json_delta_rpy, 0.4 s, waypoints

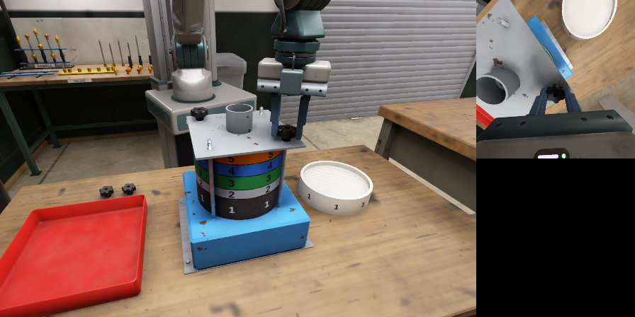R 632 -71 272, 0 0 -100, 75 66 -1, 33. Base. Camera 942 -386 461, -72 48 -50, 55 83 1

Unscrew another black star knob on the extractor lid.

{"arm": {"position": {"x": 0.8, "y": 0.7, "z": -0.1}, "rotation": {"roll": 0.0, "pitch": 0.0, "yaw": -0.5}, "grip": 0.41}, "base": {"forward": -0.1, "left": 0.0, "turn_left": 0.0}}
